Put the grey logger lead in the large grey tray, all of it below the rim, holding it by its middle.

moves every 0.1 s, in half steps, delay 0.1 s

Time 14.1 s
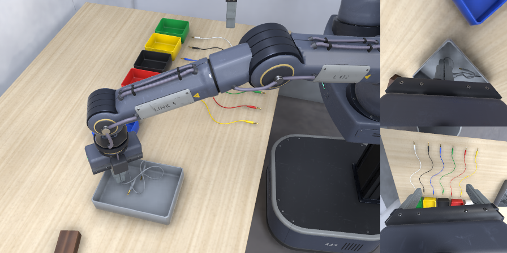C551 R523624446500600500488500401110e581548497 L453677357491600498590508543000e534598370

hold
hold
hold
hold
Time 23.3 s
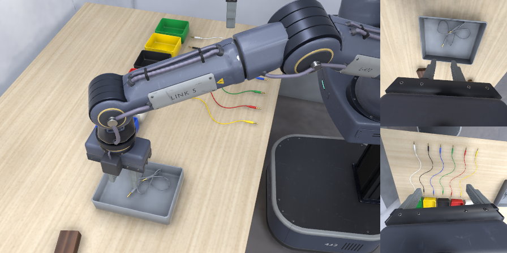C551 R523624446500600500488500401110e581548497 L461655341490599497596509475036e543582361

hold
hold
hold
hold
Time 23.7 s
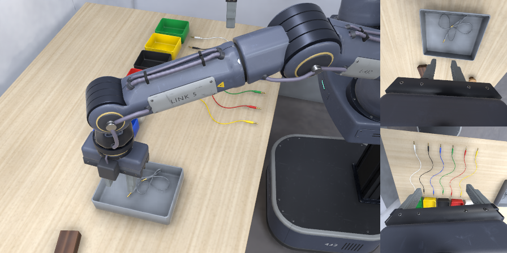C551 R523624446500600500488500401110e581548497 L461654339489599496596510475036e543583360

hold
hold
hold
hold
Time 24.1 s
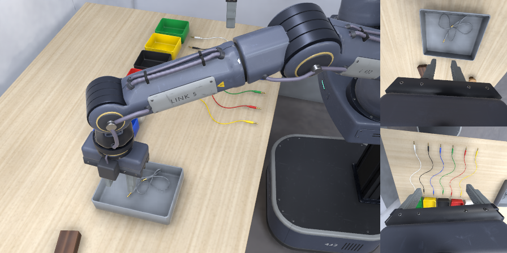C551 R523624446500600500488500401110e581548497 L461654339489599496596510475036e543583360

hold
hold
hold
hold
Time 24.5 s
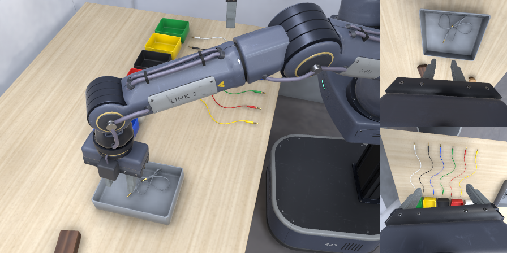C551 R523624446500600500488500401110e581548497 L461654339489599496596510475036e543583360

hold
L520480500502500496500
L539460500503500493500
L557440499505500489500
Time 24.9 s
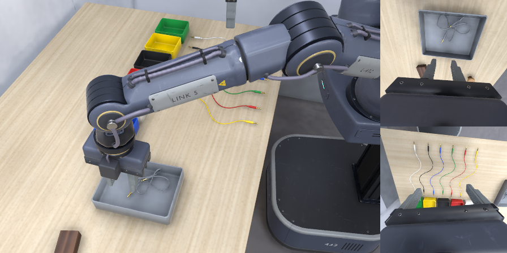C551 R523625446500600500488500401110e581548497 L462654339490599496596509475036e543582359

L562436499504500486500
L552444497503500488500
L536462498501500492500
L522480501502500495500
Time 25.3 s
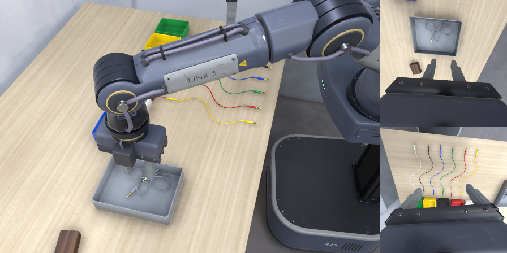C551 R523624446500600500488500401110e581548497 L473641338498600499597502475036e550572358

L508492501501500498500
hold
hold
hold
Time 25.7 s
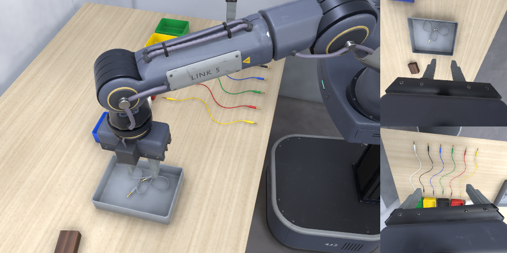C551 R523624446500600500488500401110e581548497 L475640338500600500597500475036e551571358

hold
hold
hold
hold
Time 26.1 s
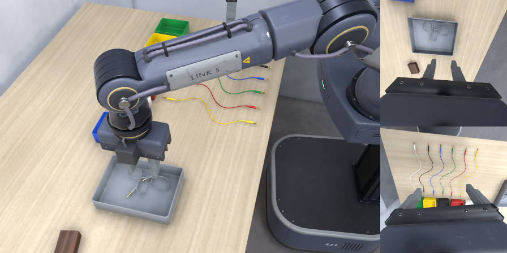C551 R523624446500600500488500401110e581548497 L475640338500600500597500475036e551571358

hold
hold
hold
hold
